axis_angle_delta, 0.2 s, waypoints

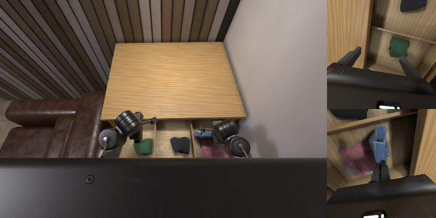R 361 -275 813, 21 -9 -97, 98 5 21, 3. L 369 113 891, 26 -7 -96, -96 -2 -26, 110. Base. Head 0 62. Camera 115 0 1577, 47 0 -88, 0 -100 0

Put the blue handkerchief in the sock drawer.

right position: -0.2 1.1 -0.3; rotation: 0.79 -0.57 0.22 0.4; gripper: 0.0
base: 0.0 0.0 0.0
